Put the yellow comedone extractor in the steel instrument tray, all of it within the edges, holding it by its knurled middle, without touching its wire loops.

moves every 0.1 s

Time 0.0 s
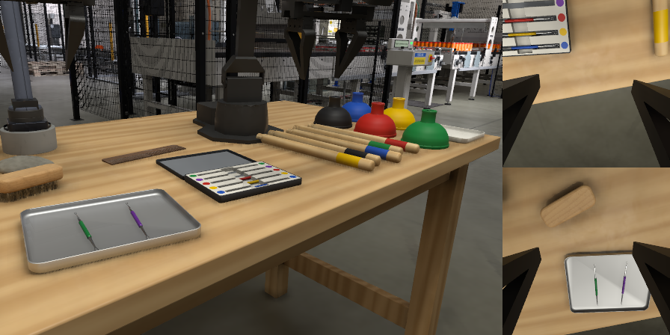C517 R431513396498600500585502553066 L532514416500600502585499552066

R500488500500500497500 L500493499498500499497
L498496498498503499500
L494501497499508500492
L487505495499516500500
L480508493500524500491
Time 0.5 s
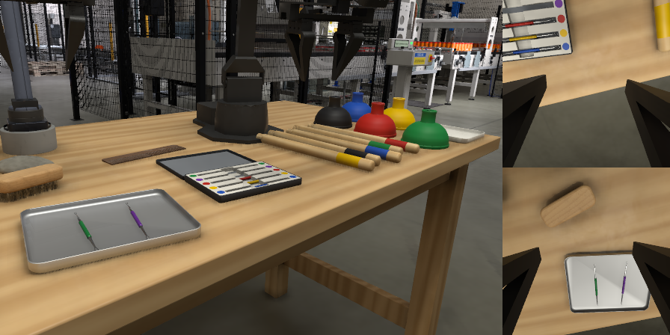C517 R431513396498600500585502553066 L531515415500600502590499544053

L473511490499532499500
L470512488499537499490
L469514487498541500500
L468515487499542500490
L468517488499543500500
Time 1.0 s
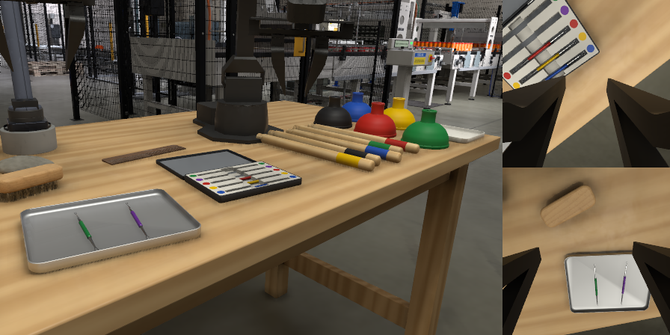C517 R431513396498600500585502553066 L521520411500600502600500499030

L468519488499543500491
L469521489498543500500
L472524490498542501500
L476526492498542501500
L480528493499541501500
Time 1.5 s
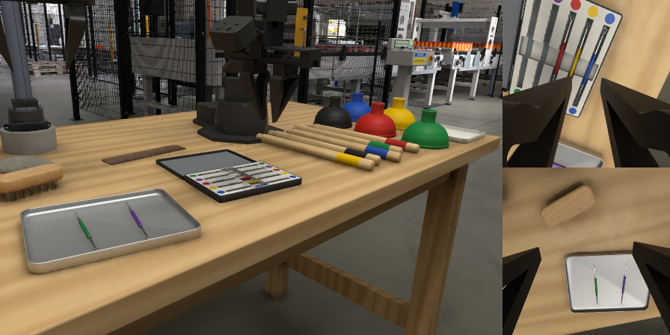C517 R431513396498600500585502553066 L510531407500600500579500438021

L484530495499535500500
L487532496499526500500
L491529497499517500500
L494523498
L497514498
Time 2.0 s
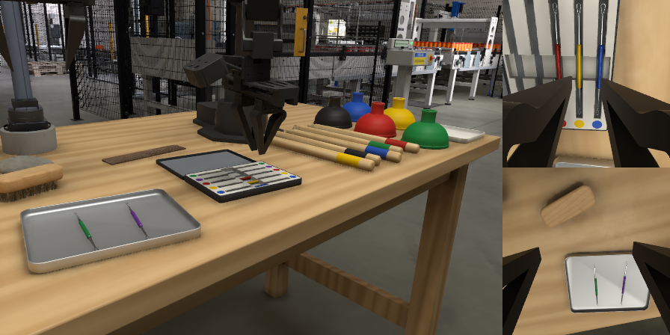C517 R431513396498600500585502553066 L506542406500600501558500418021

hold
L498501499
L498499499
hold
L496498499497500500500
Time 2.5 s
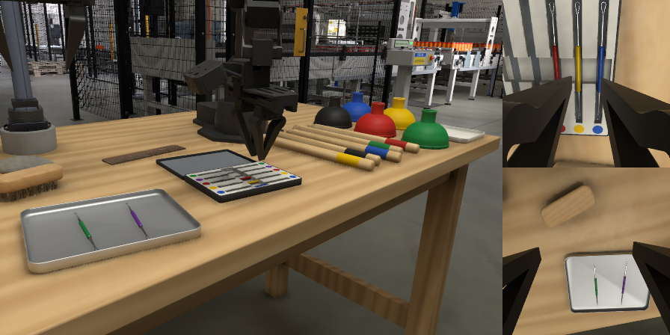C517 R431513396498600500585502553066 L506544406500600500557500418021

L494498500495498499500
L492503501493497499500
L492508502492496499500
L493511502493496499500
L495512501
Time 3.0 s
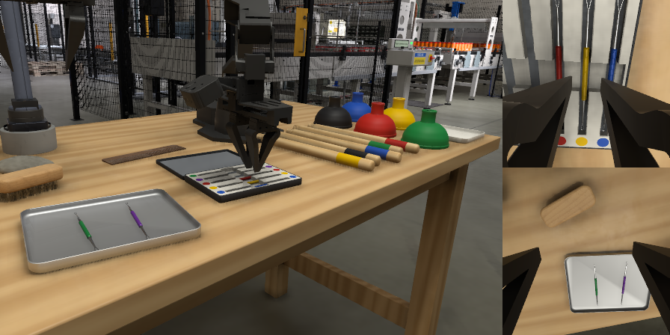C517 R431513396498600500585502553066 L504550408501600496561496421021

L497508499497499500500
hold
hold
L498499499
hold
L499501498
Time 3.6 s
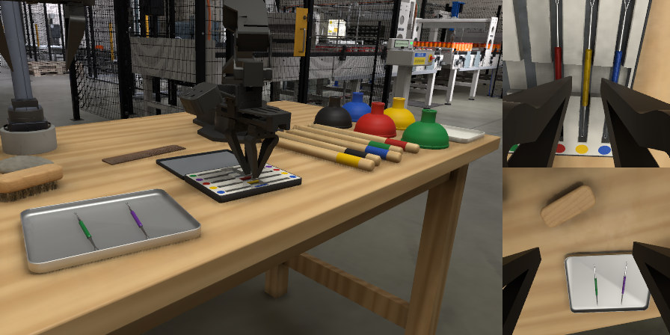C517 R431513396498600500585502553066 L504552408501600495562495422021

L500504497499500501500
L500507497
L501507497
L501505498499500501500
hold
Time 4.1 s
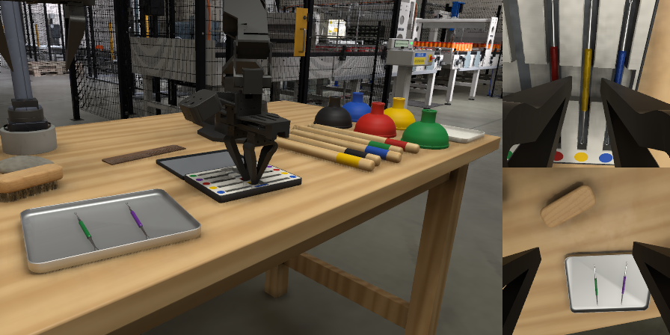C517 R431513396498600500585502553066 L504555407501600495562496421021

L502500499
hold
L502498499499500500479
hold
hold
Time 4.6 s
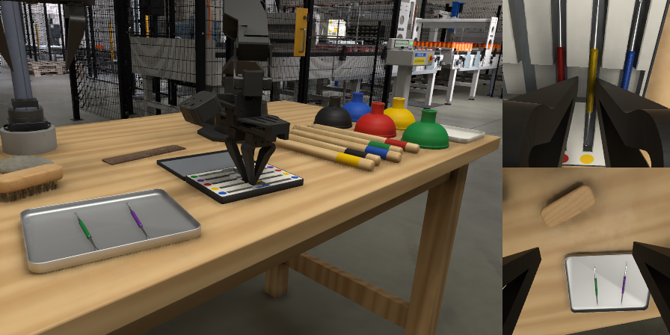C517 R431513396498600500585502553066 L503556407500600495561496421009

hold
hold
L502493498499500500500
L502484496497500500500
L502477495
L502469494
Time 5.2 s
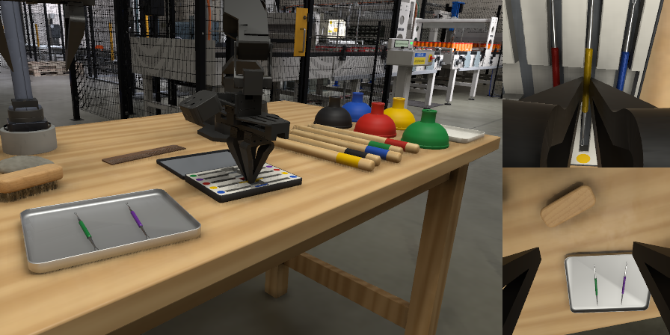C517 R431513396498600500585502553066 L504555408500600496561497421004

L502465492
L502465492
L502471492
hold
hold
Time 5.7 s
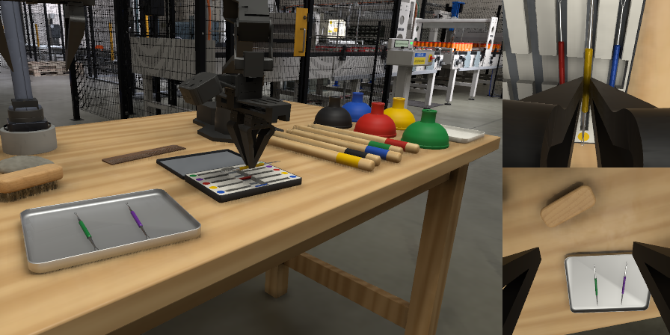C517 R431513396498600500585502553066 L504549408500600496561497421004

L502484492
hold
L498484491496497500500
L493485490498493501500
L486483485499484501500
L479479478499475502500
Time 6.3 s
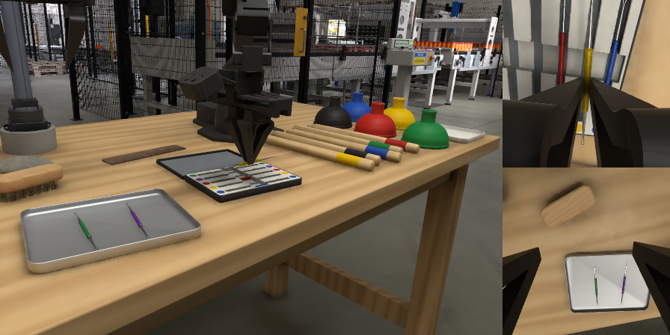C517 R431513396498600500585502553066 L502546406500600497570498429004

L471480471499466502500
L467480466498460503500
L464483462497457503500
L463486461497456503500
L464488460498456503500
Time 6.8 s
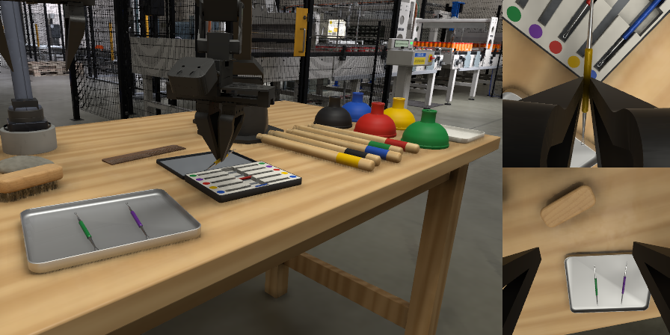C517 R431513396498600500585502553066 L492543395499600497596500473004

L464490460498455503500
L464492460498455503500
L464494461497455503500
L466498464497460503500
L469503467497467502500
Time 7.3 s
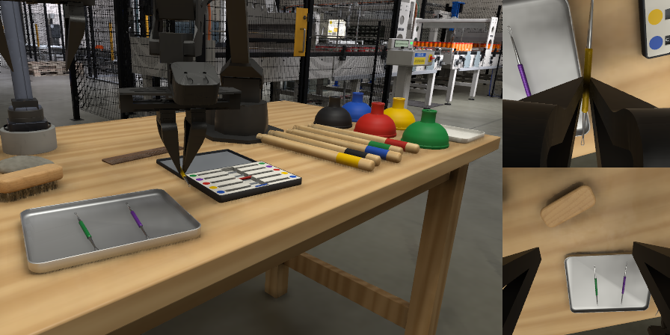C517 R431513396498600500585502553066 L479544380499600496591503541004

L475507473497477502500
L483508479
L489504485
L494499489
hold
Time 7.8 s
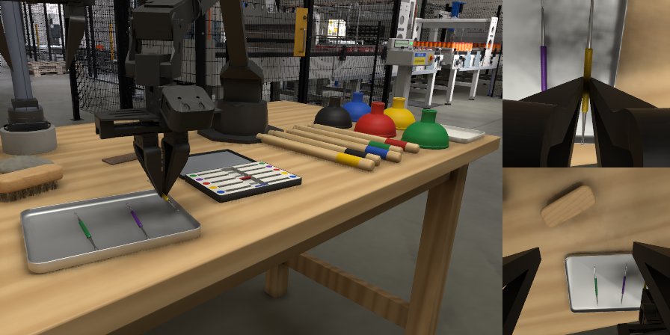C517 R431513396498600500585502553066 L475549375499600496584503554004

L496491493
hold
L495494492
L492502491497499502500
L492509492498499502500
L493513496
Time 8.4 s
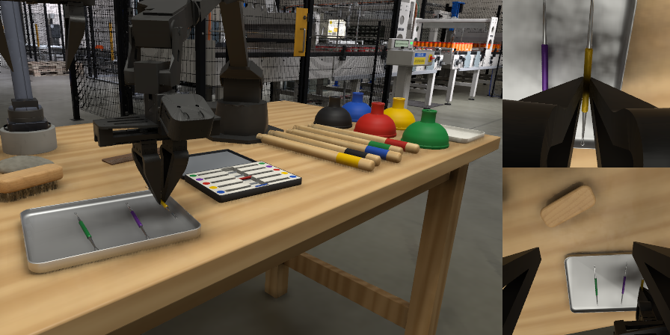C517 R431513396498600500585502553066 L474552374498600496583504555004

L494510498499500501500
hold
L496500500
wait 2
L496491498498500501500
L495483495496500501510
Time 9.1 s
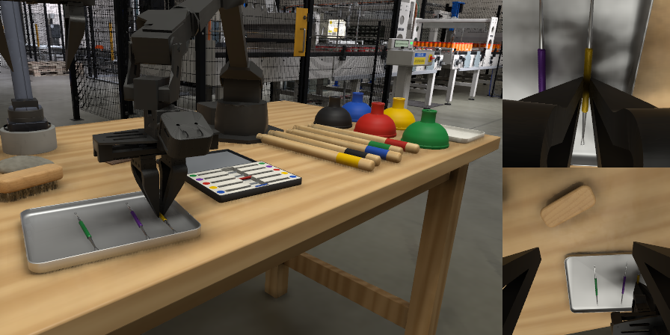C517 R431513396498600500585502553066 L474556374498600496583504555004

L494479494495500501508
hold
hold
hold
L496476493
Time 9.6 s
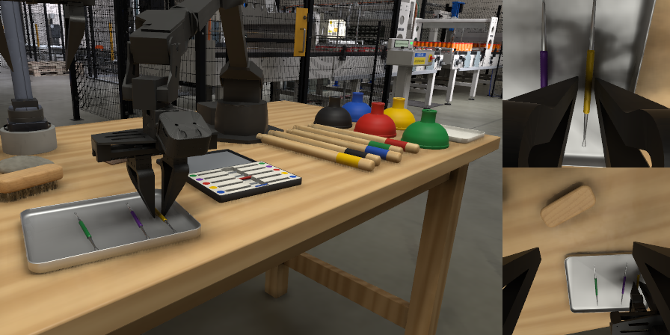C517 R431513396498600500585502553066 L473556374498600496583504555012

L496470493
L498462497496500501503
L500453503496500501527
L502442511496500501500
L505434521496500501535
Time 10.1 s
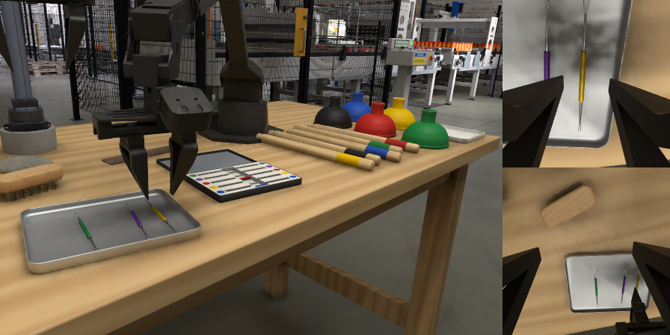C517 R431513396498600500585502553066 L474549376498600497583503555033

L508435529
L510438534496500501524
L510447531
L509457525
L507468516
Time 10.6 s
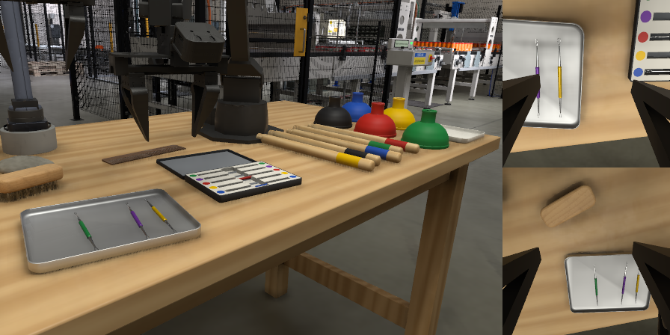C517 R431513396498600500585502553066 L476532389498600496584504555066

L505477509
hold
hold
hold
hold
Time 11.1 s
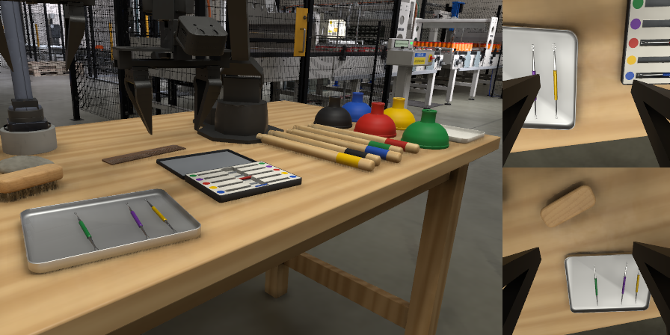C517 R431513396498600500585502553066 L476531390498600497583503555066

hold
hold
hold
hold
hold
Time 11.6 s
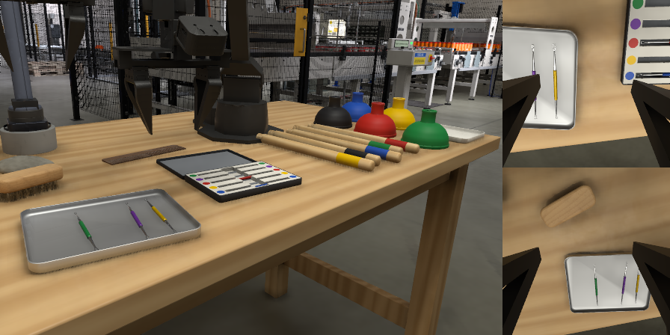C517 R431513396498600500585502553066 L476531390498600497583503555066

done
